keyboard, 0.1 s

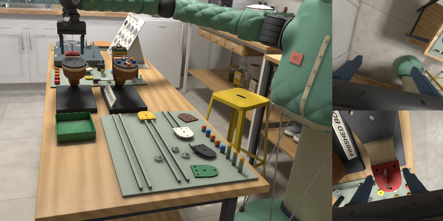R -368 316 1329, 0 100 0, -95 -1 -30, 67. L 415 149 462, 0 100 0, -45 0 89, 110. Base. Camera 1306, 3 39 92, 100 -7 0

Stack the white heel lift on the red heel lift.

R> r7
